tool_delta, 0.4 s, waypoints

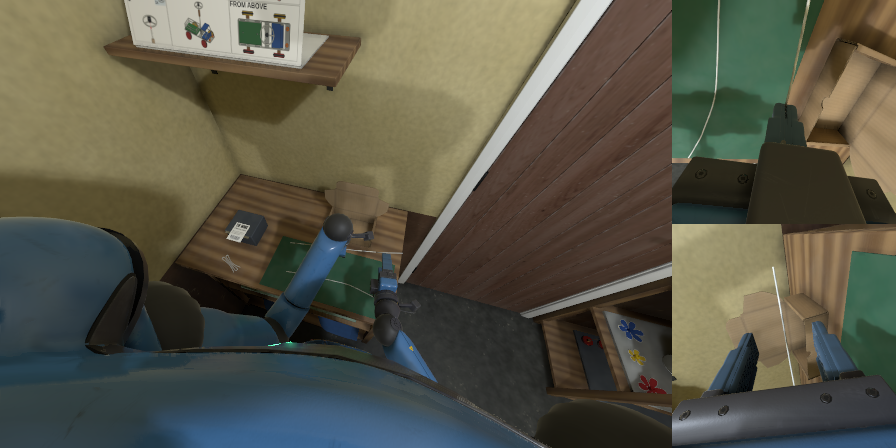R 161 695 308, 13 30 94, -5 95 -30, 60. L 13 694 369, 3 97 26, 13 -26 96, 1. Base. Head 14 56. Camera 825, 0 83 56, 100 0 0

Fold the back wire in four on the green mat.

R500498544500499502464 L500500500500500500499 B500500500
